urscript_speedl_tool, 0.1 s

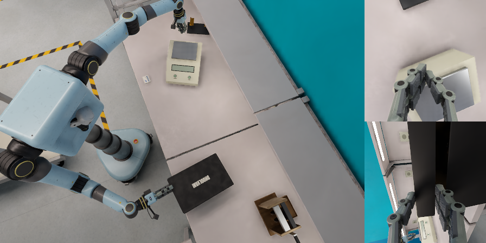R -73 1146 -9, 86 23 46, -20 97 -11, 35. L 0 1115 1016, 18 98 -1, 86 -16 -48, 0. Camera 2103, -1 95 31, 100 1 0

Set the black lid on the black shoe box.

speedl(in_tool([0.000, 0.041, -0.002, 0.14, 0.00, 0.02]), a=5) # right
rq_move(194) # right
speedl(in_tool([0.000, 0.000, 0.000, 0.00, 0.00, 0.00]), a=5) # left
rq_move(255) # left
